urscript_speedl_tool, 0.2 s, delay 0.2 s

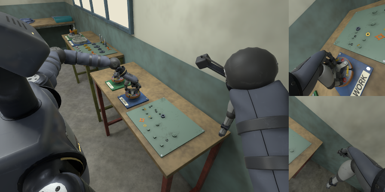R 247 316 303, 0 100 0, 83 0 56, 96, tips 15 -12 123, 21 106 124, 4 106 125, -13 107 122, -28 104 102. L -80 611 879, 0 100 -3, -100 -1 -6, 16, tips 17 -25 107, 18 -67 108, 6 -44 68, -10 -41 60, -21 -40 55. Base. Camera 672, 0 60 80, 100 0 0

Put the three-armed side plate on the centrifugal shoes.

speedl(in_tool([0.000, 0.000, 0.000, 0.00, 0.00, 0.00]), a=5) # right
rq_move(0) # right
set_thumb([0.000, 0.000, 0.000]) # right
set_index([0.000, 0.000, 0.000]) # right
set_middle([0.000, 0.000, 0.000]) # right
set_ring([0.000, 0.000, 0.000]) # right
set_little([0.000, 0.000, 0.000]) # right
speedl(in_tool([0.000, 0.000, 0.012, 0.00, 0.00, 0.00]), a=5) # left
rq_move(252) # left
set_thumb([0.000, 0.000, 0.000]) # left
set_index([0.000, 0.000, 0.000]) # left
set_middle([0.000, 0.000, 0.000]) # left
set_ring([0.000, 0.000, 0.000]) # left
set_little([0.000, 0.000, 0.000]) # left
set_base([0.000, 0.000, 0.00])
